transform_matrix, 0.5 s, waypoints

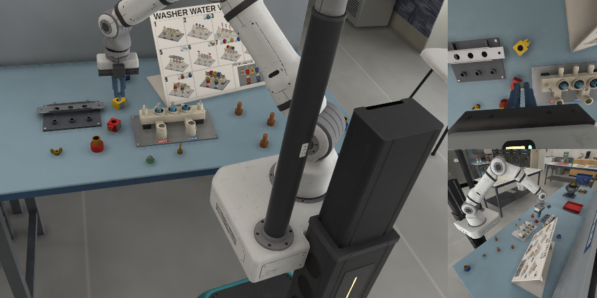R 539 354 109, 1 1 -100, -13 -99 -1, 8. Base. Camera -607 564 893, 68 -34 -65, -38 -92 9
matrix: 0.992 -0.126 0.007 0.539 -0.126 -0.992 0.012 0.354 0.005 -0.013 -1.000 0.109; gripper: 0.008
base: 0.000 0.000 0.000

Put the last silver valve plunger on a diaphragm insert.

matrix: 0.992 -0.126 0.004 0.496 -0.126 -0.992 0.006 0.207 0.003 -0.006 -1.000 0.126; gripper: 0.000
